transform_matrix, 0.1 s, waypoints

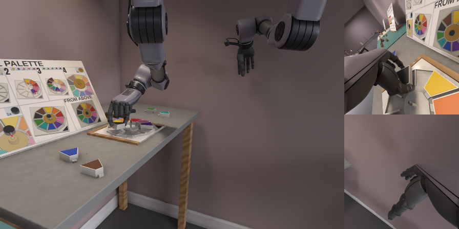R 505 -191 241, 0 -17 -99, 98 -22 4, 96, tips 15 -12 123, 26 105 124, 5 106 125, -16 106 122, -40 102 103. L 189 336 48, -14 10 -99, 85 -50 -17, 29, tips 15 -15 124, 23 -73 126, 5 -45 63, -12 -43 56, -28 -39 51. Base. Camera -554 112 286, 97 3 -25, 4 -100 5
right matrix: 0.222 0.975 0.001 0.505 0.961 -0.218 -0.167 -0.191 -0.163 0.038 -0.986 0.241; gripper: 0.096; thumb: 0.015 -0.012 0.123; index: 0.026 0.105 0.124; middle: 0.005 0.106 0.125; ring: -0.016 0.106 0.122; little: -0.040 0.102 0.103
left matrix: 0.507 0.851 -0.139 0.189 0.862 -0.497 0.100 0.336 0.016 -0.171 -0.985 0.048; gripper: 0.029; thumb: 0.015 -0.015 0.124; index: 0.023 -0.073 0.126; middle: 0.005 -0.045 0.063; ring: -0.012 -0.043 0.056; little: -0.028 -0.039 0.051
base: 0.000 0.000 0.000

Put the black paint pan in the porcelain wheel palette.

right matrix: 0.221 0.975 0.000 0.505 0.962 -0.218 -0.166 -0.191 -0.162 0.037 -0.986 0.241
left matrix: 0.507 0.851 -0.136 0.189 0.862 -0.498 0.099 0.337 0.016 -0.168 -0.986 0.046; gripper: 0.013; thumb: 0.016 -0.027 0.123; index: 0.022 -0.061 0.124; little: -0.027 -0.039 0.052
